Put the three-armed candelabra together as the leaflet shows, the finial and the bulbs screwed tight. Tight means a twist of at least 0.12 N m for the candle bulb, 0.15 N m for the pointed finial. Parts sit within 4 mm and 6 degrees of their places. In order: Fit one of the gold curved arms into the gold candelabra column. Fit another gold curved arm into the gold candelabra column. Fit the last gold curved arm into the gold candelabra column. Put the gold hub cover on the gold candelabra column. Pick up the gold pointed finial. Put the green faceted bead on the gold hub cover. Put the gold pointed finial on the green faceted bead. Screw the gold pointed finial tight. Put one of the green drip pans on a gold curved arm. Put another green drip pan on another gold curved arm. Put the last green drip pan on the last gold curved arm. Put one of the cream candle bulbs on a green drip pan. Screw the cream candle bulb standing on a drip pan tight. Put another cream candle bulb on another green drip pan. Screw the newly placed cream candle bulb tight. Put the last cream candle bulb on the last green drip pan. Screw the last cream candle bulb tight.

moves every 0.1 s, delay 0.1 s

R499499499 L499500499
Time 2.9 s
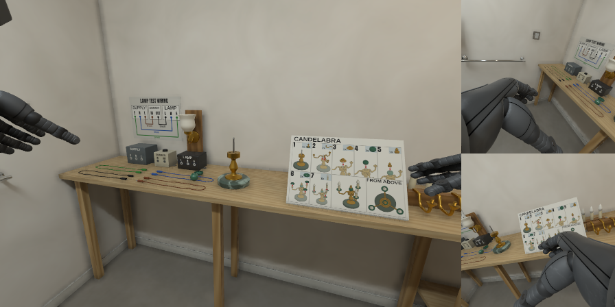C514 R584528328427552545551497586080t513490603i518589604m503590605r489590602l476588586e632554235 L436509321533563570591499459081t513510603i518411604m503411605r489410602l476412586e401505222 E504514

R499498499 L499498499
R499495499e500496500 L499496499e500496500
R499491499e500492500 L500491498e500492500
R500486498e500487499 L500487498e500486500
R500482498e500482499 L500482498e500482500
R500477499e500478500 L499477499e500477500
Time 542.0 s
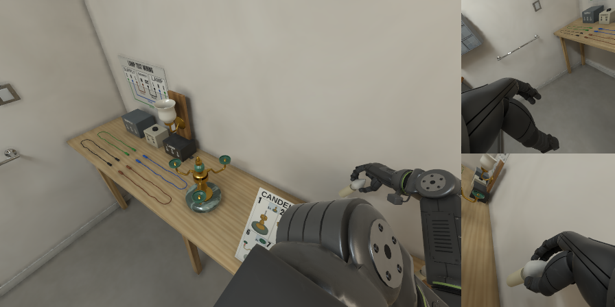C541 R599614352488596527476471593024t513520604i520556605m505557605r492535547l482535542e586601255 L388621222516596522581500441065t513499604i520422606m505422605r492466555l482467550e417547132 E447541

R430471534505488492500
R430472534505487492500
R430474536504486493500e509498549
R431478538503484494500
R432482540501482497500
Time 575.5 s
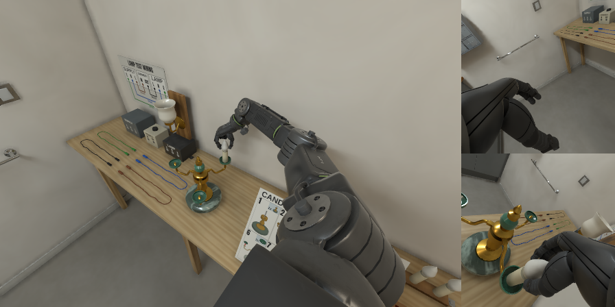C541 R495630413502600499402502517027t513516605i521556606m506556606r492533556l482533550e547577344 L388621221516596522581500441065t513499604i520422606m505422605r492466555l482467550e417547132 E447541

R502499499501542500500t501509499i499496499m499497498r500500499l501500499
R501499498501555500500t501514497i499493498m499495497r500500497l501500498
R500498497501563501500t502515497i499491498m499493497
R499498497501566502500t501513497i499490497l500500498
R498498497502568502500t502513497i498489497m500491497r500500498l500500498e498502500
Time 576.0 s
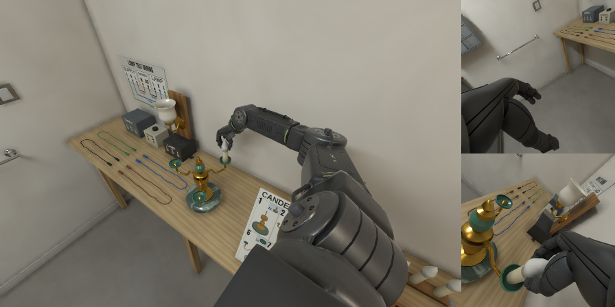C541 R496630413503600498427504568022t512519604i520555606m505554605r492533553l483533549e558574342 L388621221516596522581500441065t513499604i520422606m505422605r492466555l482467550e417546132 E447541

R498498498503568502500r500500498
R498497498503563501500i498490497r500500498l500500498
R498497498503555500500t504513497r499500498
R498497498502537500500
R498497498502521500500t505514497m500492497r500500498l500501498
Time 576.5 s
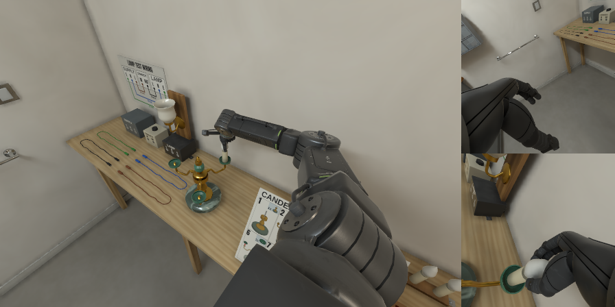C541 R496630413499600498506502600021t510519604i520554605m505553605r492533551l482533546e553578342 L388621221516596522581500441065t513499604i520422606m505422605r492466555l482467550e417546131 E447541

hold
hold
Rr500501499l500501499
hold
R498497498500496500500t503507499i499495499m500496499
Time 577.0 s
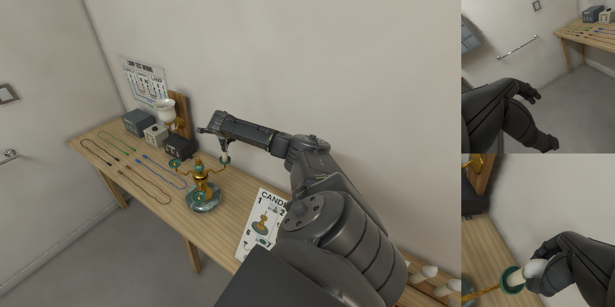C541 R496630413499600500525501597021t511519604i520554605m505553605r492534548l482535544e550580342 L388621221516596522581500441065t513499604i520422606m505422605r492466555l482467550e417546131 E447541

R498497498500489500500t500499500i500499500m500499500r500499501l500499500
R498498498499475500500i500501500m500501500
R498498498499456500500t500498500i500501500m500501500
R499499498499441500500t500498500i500502499m500502499
R501498498500433500500t500497500i500503500m500502499
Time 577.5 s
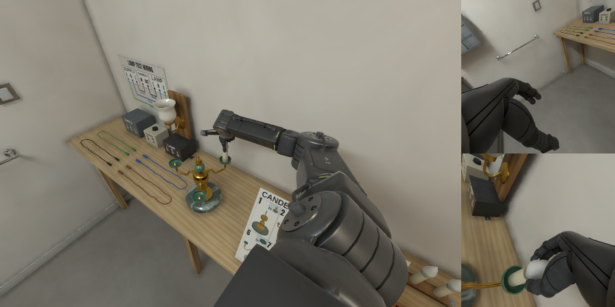C541 R495630413500600498493502600026t510517604i520555606m505556606r492533549l482534544e554578342 L388621221516596522581500441065t513499604i520422606m505422605r492466555l482467550e417546131 E447541

R502497499500431501500t501494500i500509500m500509499r500500502l500500502
R502496501501432501500t502497500m500510499l500500503
R501496502501434502500t502499500m500507499r500501504
R500497502501438502500m500502500r500500503l501498503
R499498500500447503500m500499500r500501504l501499503
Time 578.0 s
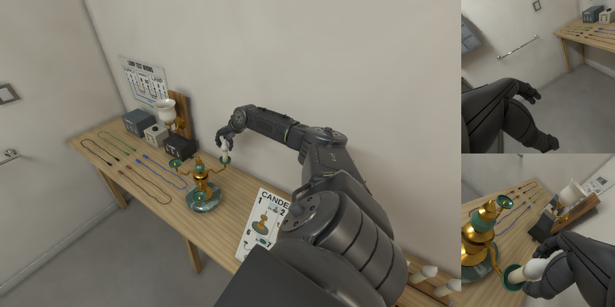C541 R496630413503600498416504554039t512513604i520564606m505566605r492533552l482534546e557574342 L388621221516596522581500441065t513499604i520422606m505422605r492466555l482467550e417547132 E447541

R498498498500464502500l501499503
hold
Rl500500501
R501499498
hold
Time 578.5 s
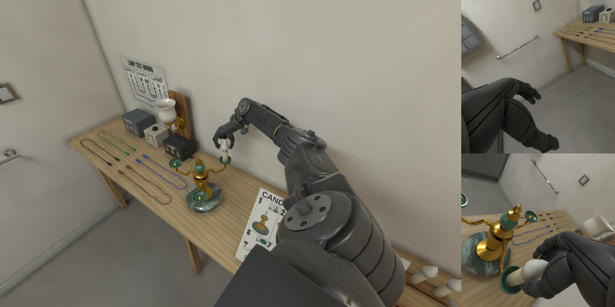C541 R495630413502600499402502517038t512514604i520564606m505565605r492534555l482532550e547577344 L388621221516596522581500441065t513499604i520422606m505422605r492466555l482467550e418546131 E447541

Rt500501500i500498499
Rt500505500i500494499m500496500
Ri500495500
Rm500496500
R501499498500501500500t500499500i500496500m500496500
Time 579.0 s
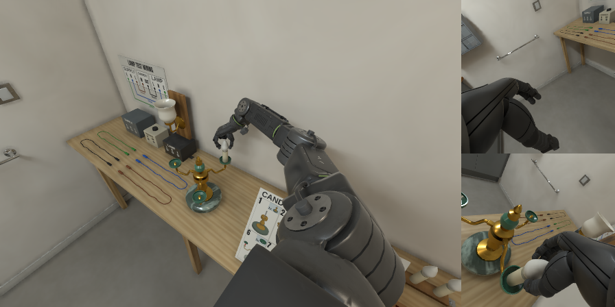C541 R495630413502600499401502517031t512517604i520560605m505562605r492534555l482532550e547577344 L388621221516596522581500441065t513499604i520422606m505422605r492466555l482467550e417546131 E447541

Ri500495500m500496500
Ri500495500m500496500
R501499499500501500500i500496500m500496500
R501499499500502500500i500501500m500496500
R501499499501509500500i500501500m500496500
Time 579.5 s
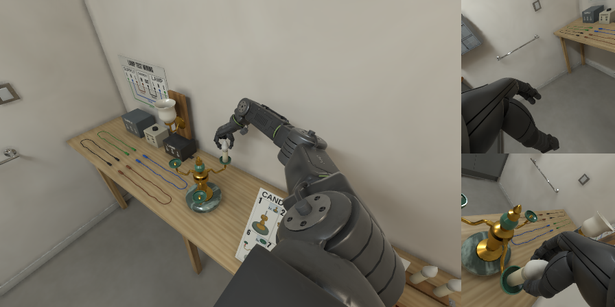C541 R495630413502600499402502518027t512515604i520555606m505556605r492534555l482532550e547577344 L388621221516596522581500441065t513499604i520422606m505422605r492466555l482467550e417546132 E447541

R501499499501519500500m500496500e522495495
R501499499501534500500t501506499i500496499m500498499
R502499498500548501500t502514498i499492498m500495498r499500498l500501498
R501499498501553502500t502522495i498489497m500491496l500500498
R499498497501551502500t502522494i498488496m500490495r500500497l501500498
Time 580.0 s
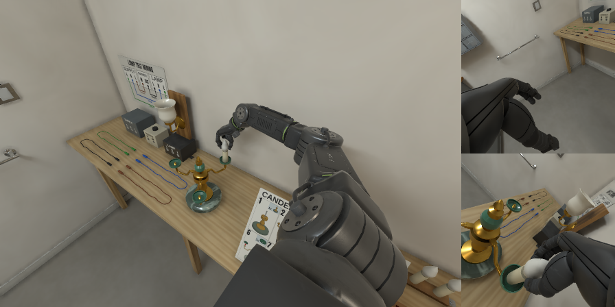C541 R496630413503600498417504555023t512519604i520555605m505554605r492534554l482533549e556575343 L388621221516596522581500441065t513499604i520422606m505422605r492466555l482467550e417546131 E447541

R499498498502538502500t502522494i498485496m499488495l501500498
Rr500500498
R499497498501510501500t505522493r500500498l500500498
Ri498488496r500500498l500500498
Rt505516496i498491497m501492497r500500498
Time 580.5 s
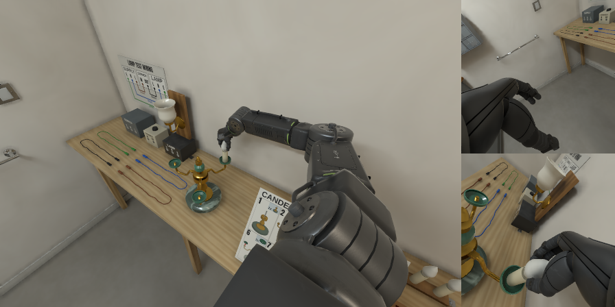C541 R495630413501600499445501584021t510520604i520553606m504553605r492534551l483533546e560571342 L388621221516596522581500441065t513499604i520422606m505422605r492466555l482467550e417546131 E447541

Rt506517495i498490496m501491496r500500498l500500498
Rt506520494i498488496m500490496r500500498l500501498
R499498498500505500500t506523493i498487495m499488495
R499498498500521500500r500501498
R499498497500537500500m500489495l500501499
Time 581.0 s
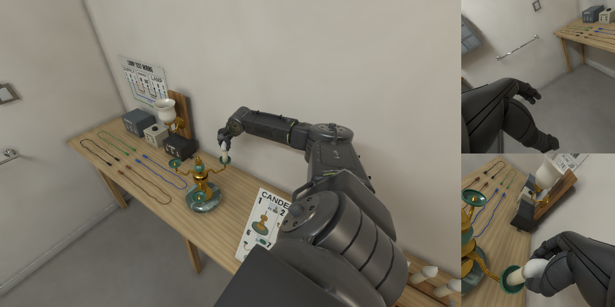C541 R495630413500600499448502586021t511520604i521553605m504553605r492534548l482534543e560571341 L388621221516596522581500441065t513499604i520422606m505422605r492466555l482467550e417546131 E447541

R499498498501544500500
R498498498501541500500
R498497498502528500500r499501500
hold
hold
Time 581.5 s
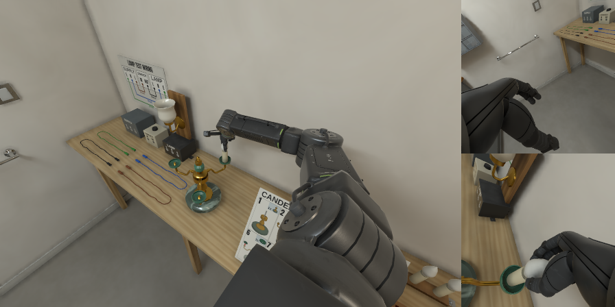C541 R496630413500600498493502600021t511520604i521553605m505553605r492535547l482535543e556575342 L388621221516596522581500441065t513499604i520422606m505422605r492466555l482467550e417546131 E447541

hold
hold
R498498498500509500500
R498498498500517500500
R498498498500522500500
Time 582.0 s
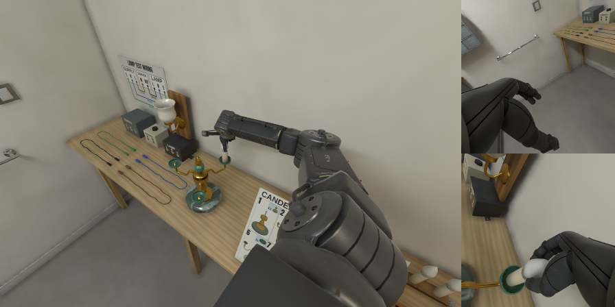C541 R496630413500600499502501600021t511520604i521553605m505553605r491535547l482535543e555576342 L388621221516596522581500441065t513499604i520422606m505422605r492466555l482467550e417546131 E447541

R498498497500521500500t507523493r500501499
R498498497500515500500
hold
hold
hold
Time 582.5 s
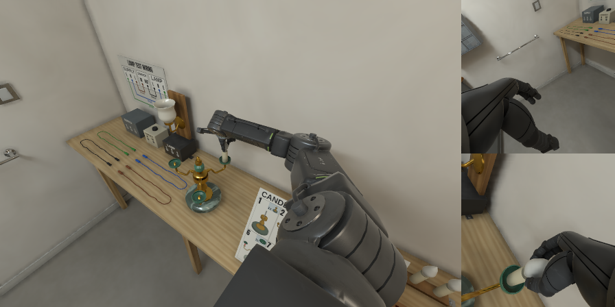C541 R496630413499600499524501597020t512520604i521553605m505553605r491536547l482535542e550579342 L388621221516596522581500441065t513499604i520422606m505422605r492466555l482467550e417547131 E447541

hold
R497498498500494500500t503512497i498493498m500494498
R497498498500486500500t499500500i500499500m500499500
R498498498500469500500t500499500i500501500m500501500
R498498498500454500500t500498500i500501500m500501500e527479498
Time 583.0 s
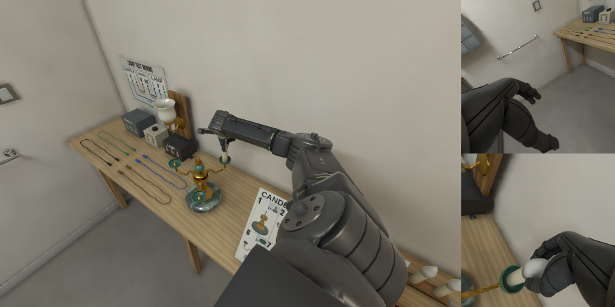C541 R495630413500600499516501599023t511519604i521555606m505554606r491536547l482535542e551579342 L388621221516596522581500441065t513499604i520422606m505422605r492466555l482467550e417546131 E447541

R499498498499443500500t501498500i500502500m500501500
R501498498499438500500t501497500i500503500m500501499
R502497499500436501500t501494500i500509500m500509499r500499503l500500502
R502497500500436502500t501496500m500510498l500499503
R502497502501436502500t500498500r500498506l501498505
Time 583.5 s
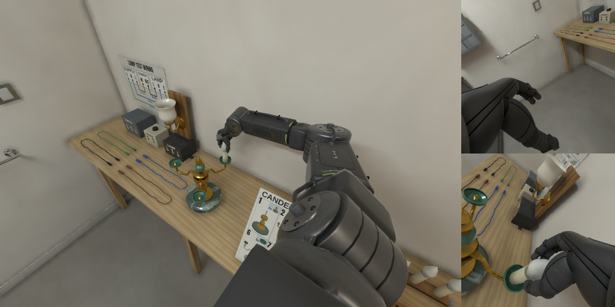C541 R495631412503600497441504581034t512514604i521561606m505561605r491536548l482535543e559572342 L388621221516596522581500441065t513499604i520422606m505422605r492466555l482467550e417546132 E447541

R501497502501437502500i499502500m500502500r500500504l500499503
R499498500500441502500r500500503l500500503
R498498499500449502500t500501500m500498501r500500502l500500502
R498498497500464502500
Rl500500501
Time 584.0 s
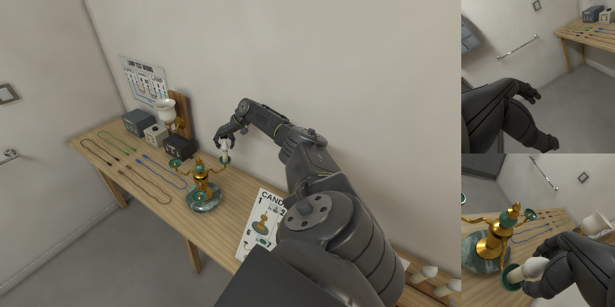C541 R496630413502600499401502514038t512514604i520565606m505565605r491535554l482533548e547576344 L388621221516596522581500441065t513499604i520422606m505422605r492466555l482467550e417547131 E447541

Rr500500501l500500501
hold
hold
Rr500499501
R500500499t500504501i500494500m500495500
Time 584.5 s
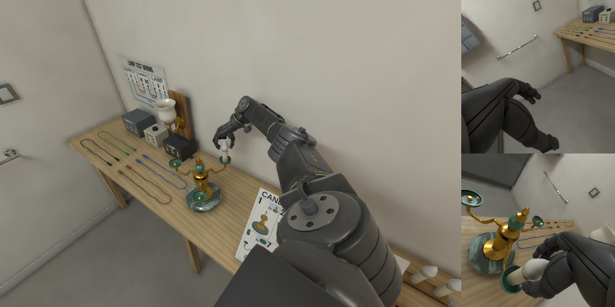C541 R496630413501600499400502502038t512514604i520565606m505565605r492534555l482533550e541576346 L388621221516596522581500441065t513499604i520422606m505422605r492466555l482467550e417546132 E447541

R499499499
R499499499t500505500i500494500m500495500
Rt500506500i500494500m500495500
Rt500501500i500494500m500495500
Ri500494500m500495500
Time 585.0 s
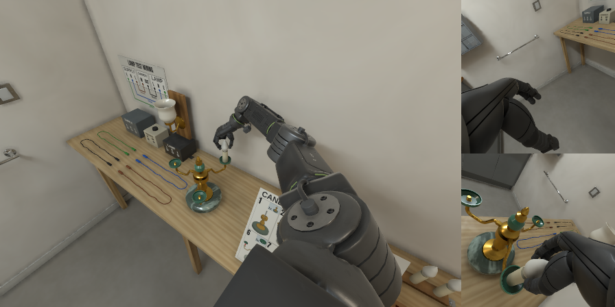C541 R495630413502600499400502502028t512517605i520558606m505559605r492534556l482533550e540576346 L388621221516596522581500441065t513499604i520422606m505422605r492466555l482467550e417546132 E447541

Ri500499500m500495500
Rm500495500
Ri500500499m500497500
Rt501513497i499492498m500497498r500500499
Rt502520495i499489497m500494496r500500497l501500498
Rt502521494i499489497m500493496
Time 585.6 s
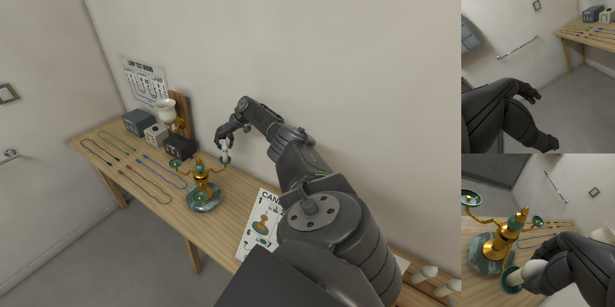C541 R495630413502600499400502502023t512518605i520554606m505553605r492534555l482533550e540576346 L388621221516596522581500441065t513499604i520422606m505422605r492466555l482467550e417546131 E447541

Rt501519495m500492497
Ri498489497r500500498l501500498
Rt501519495m500492497r500500498
Rr500500498l500500498
Rt502520494i498488496r500500498l500500498
Rt502521494m500491496r500500498
R501498498r500500498l500501498
R501497497m499491496r500501498
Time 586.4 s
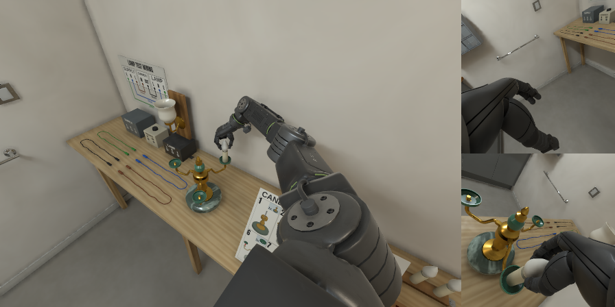C541 R495630413502600499400502502021t513519604i521553606m505553605r492533550l482533545e540576346 L388621221516596522581500441065t513499604i520422606m505422605r492466555l482467550e417546131 E447541

Rt502522494
Ri497487496l500501499
Rt502523493m500490496r500501499
hold
Rt503523493i498486495
R501497498500503500500t503525492i498485495m500489495r500501499
R501498499500518499500
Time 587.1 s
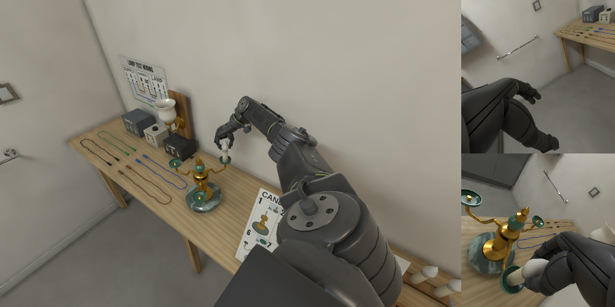C541 R495630412502600499400502502021t512519605i520554606m505553605r492535547l482535543e541576345 L388621221516596522581500441065t513499604i520422606m505422605r492466555l482467550e417546131 E447541

R501498499500534499500
R501497498501543500500
R501497497501542501500
R500497497501530502500
hold
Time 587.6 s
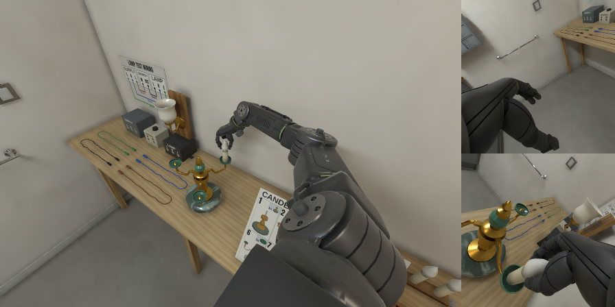C541 R496630413503600499407503536021t512520605i520553606m506553605r492536547l482535543e554575343 L388621221516596522581500441065t513499604i520422606m505422605r492466555l482467550e418546131 E447541

hold
hold
Rt505525492
hold
R500497498500510500500
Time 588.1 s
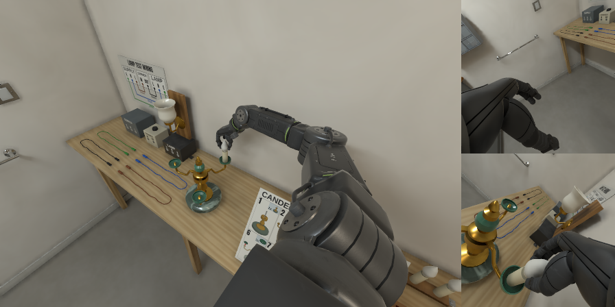C541 R495630413501600499416501554021t511519605i520553606m506553605r492536547l482535543e557574342 L388621221516596522581500441065t513499604i520422606m505422605r492466555l482467550e417546131 E447541

R501497498500527500500
R500497497500540500500
R500497497501545500500t506525492
R500497498501537500500
R500497498501523500500
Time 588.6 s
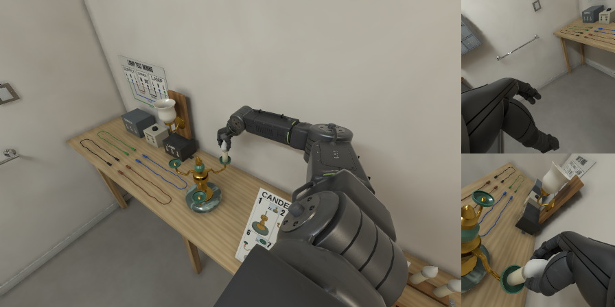C541 R495630412501600498444502583021t511520605i520553606m506553605r492536547l482535543e560572341 L388621221516596522581500441065t513499604i520422606m505422605r492466555l482467550e417546131 E447541

R499497498501511500500
hold
hold
hold
R499497497500518500500
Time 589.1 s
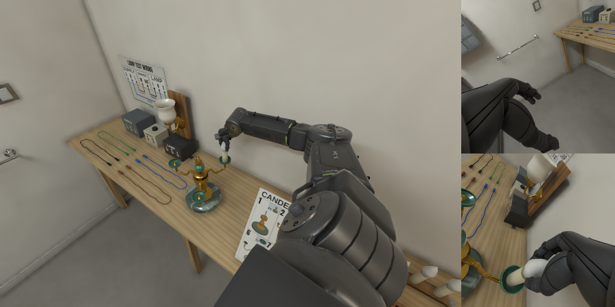C541 R495630413500600499457501590021t512519605i520553606m506553605r492536547l482535543e560572342 L388621221516596522581500441065t513499604i520422606m505422605r492466555l482467550e417546131 E447541

R499497497500535500500e488507503
R499497497501545500500
R499497498501543500500
R498497498501531500500
Rt508525492m499488495
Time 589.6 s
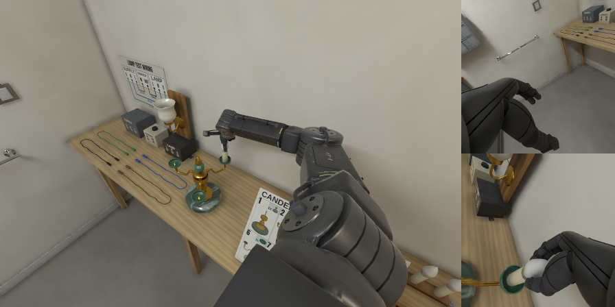C541 R496630413500600498495501600021t511520605i520553606m506553605r492536547l482535543e556574342 L388620221516596522581500441065t513499604i520422606m505422605r492466555l482467550e417546131 E447541

hold
R499497498
hold
hold
R499497498500507500500t510525492i497486494
R499497498500513500500
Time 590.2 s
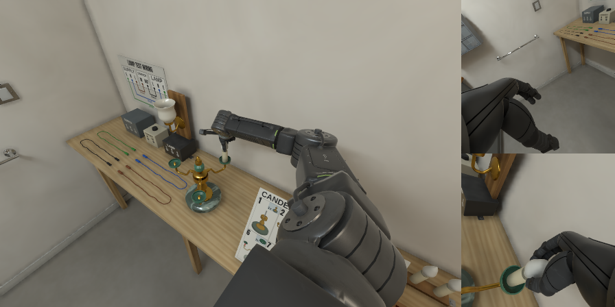C541 R495630413500600499510501600021t510520604i520553606m506554605r492536547l482535543e553576343 L388620221516596522581500441065t513499604i520422606m505422605r492466555l482467550e417546131 E447541

R499497498500517500500
R498497498500516500500
R498497498500512500500
Rt511525492i498485495
hold
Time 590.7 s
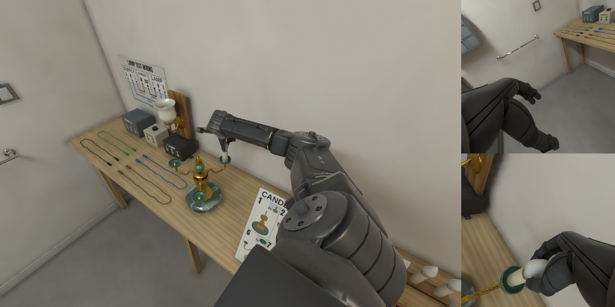C541 R496630413499600499526501597021t510520604i520553605m506553605r492536547l482535543e549578343 L388620221516596522581500441065t513499604i520422606m505422605r492466555l482467550e417546131 E447541

hold
hold
R499497498500494500500t507513497i499492497m499493497
R499497498500486500500t501500500i499500500m500499500
R499497498500469500500t500499500i500501500m500501500
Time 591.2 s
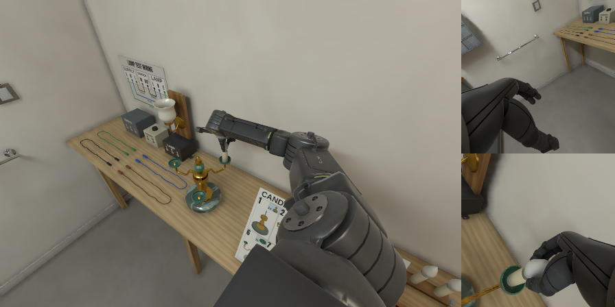C541 R495630413499600499526501596021t510519604i521553606m505554605r492536547l482535543e549578343 L388620221516596522581500441065t513499604i520422606m505422605r492466555l482467550e417546131 E447541

R499497498500453500500t500499500i500502500m500502500
R499498498499441500500t500499500i500502500m500502500
R501498498499436500500t500498500i500502500m500502500
R502498499500435501500t501493500i500509500m500508499r500500502l500500501
R502497500500435501500t502495500m500509499r500499503l500498505
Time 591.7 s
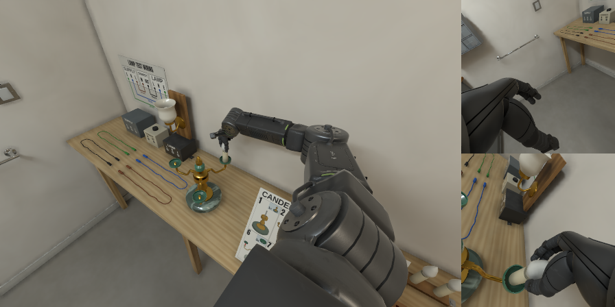C541 R495630412502600497467503594027t510517605i520556606m505558606r492536547l482535543e559573342 L388621221516596522581500441065t513499604i520422606m505422605r492466555l482467550e417546132 E447541

R502497501501435502500t502498500m500507499r500498506l500499504
R501497502501435502500m500502500l500499502
R499498500500439502500m500499500l501499502
R498499498500447502500r500500503l501499503
R497499497500463502500r500500502l500500501
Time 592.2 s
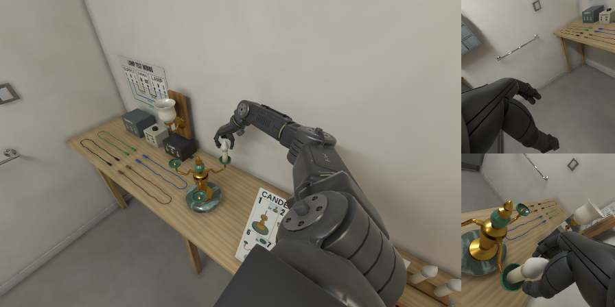C541 R496630413503600499404503527039t512513605i520565606m505565605r492534553l482533548e552575344 L388620221516596522581500441065t513499604i520422606m505422605r492466555l482467550e417546132 E447541

Rl500500501
R500498497r500500501l500500501
hold
hold
hold
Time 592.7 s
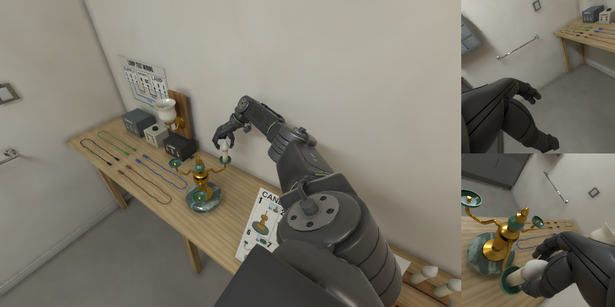C541 R495629413501600499400502502039t512513605i520565606m505565605r492534555l482533550e541576346 L388621221516596522581500441065t513499604i520422606m505422605r492466555l482467550e417546132 E447541

R500500499t500505500i500493500m500495500
hold
Rt500505500i500493500m500495500
Rt501500500i500492500m500495500
Ri500493500m500495500
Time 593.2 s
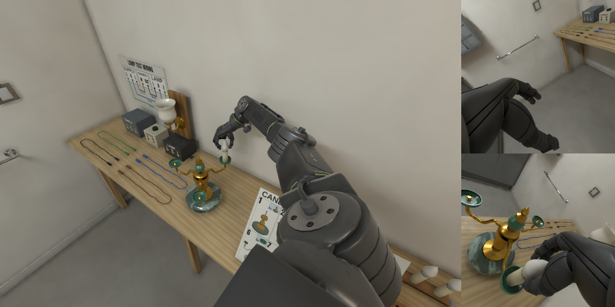C541 R495630413502600499400502502030t512516605i520558606m505560605r492534555l482533550e541576346 L388621221516596522581500441065t513499604i520422606m505422605r492466555l482467550e417546131 E447541

Ri499492499m500495500
Ri499498499m500495500
Rt500501500m500495500
Rm500495500
Rt500508499i499494499m500498499
Rt501517496i499489497m500494496r500500498l500500498
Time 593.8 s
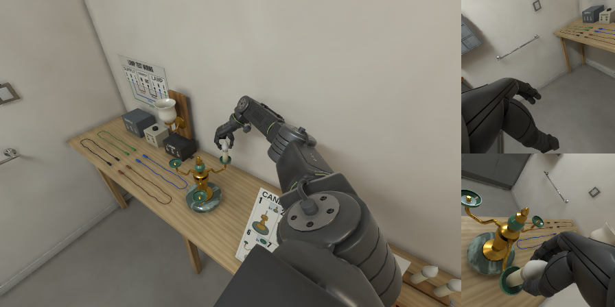C541 R495630413502600499400502502025t513516605i520554606m505553606r492534555l482533550e541576346 L388621221516596522581500441065t513499604i520422606m505422605r492466555l482467550e418546132 E447541

Rt502525493i498485495m499490494
Rt502525493i498485495m499488495r500500497l501500498
Ri497484495l501501498
Rt502524493m500488495r500500498
Rr500500498l500500498
Ri497485494r500500498l500500498
hold
Rr500500498l500500498
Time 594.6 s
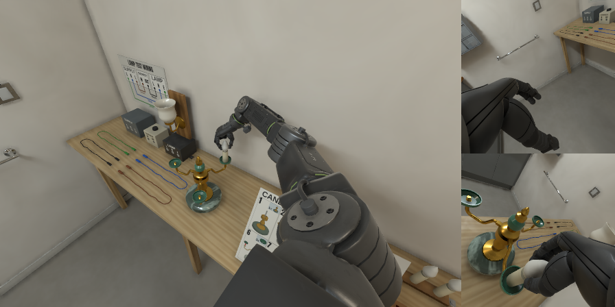C541 R495630413502600499400502502022t513518605i521552606m505553605r492533550l482533545e541576346 L388621221516596522581500441065t513499604i520422606m505422605r492466555l482467550e418546131 E447541

hold
hold
Rr499501498l500501499
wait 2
R502499500500518499500
R502499499501535500500e545498491
R502498498501545500500r500501499l500501500
R501498497501542502500
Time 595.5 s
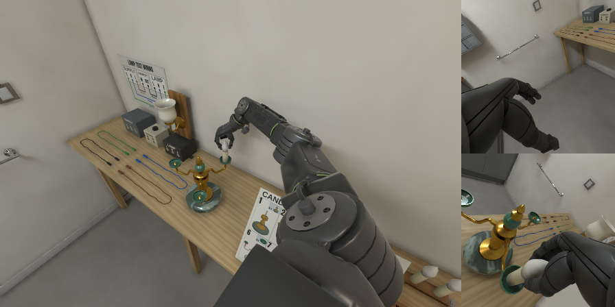C541 R496630413503600499402503517021t511519604i521552606m505552605r491534548l482534543e547576345 L388621221516596522581500441065t513499604i520422606m505422605r492466555l482467550e418546132 E447541

R501498498500530502500t508523493i496485494
Rt511523493m499487494r500501500
Rt513523493
hold
Rt515523493
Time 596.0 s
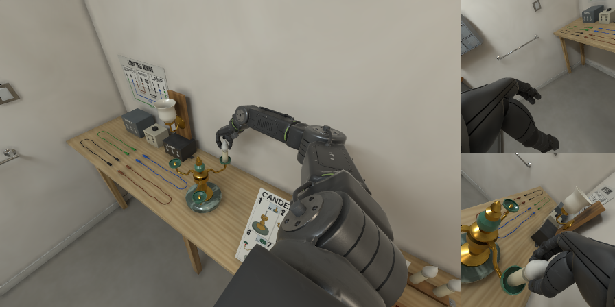C541 R495630412501600499415502553020t506520604i521551605m505553605r491535547l482535543e557573342 L388621221516596522581500441065t513499604i520422606m505422605r492466555l482467550e417546131 E447541

hold
R501498499501504500500
R501498499501510500500t516524492i496485494
R501497499501514500500
R501497499500516500500
R501497499500513500500t518524492i496484494
